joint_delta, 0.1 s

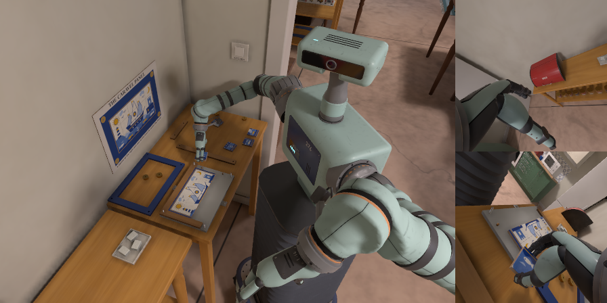R joints -16 62 1 102 116 -74 -50, 293 -415 66, 0 -1 -100, 44 90 -1, 45, tips 13 10 104, 17 67 105, 3 67 105. L joints -12 114 54 95 140 -105 55, 377 414 575, 0 0 -100, -100 0 0, 81, tips 13 10 103, 18 -89 104, 3 -90 105. Torso joints 332. Base. Camera 511 601 1092, -23 -68 -70, -95 31 0

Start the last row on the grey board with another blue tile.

R607493400516514427481485t501522496i500486497m500492498 L500500500500500500499500 B500500500
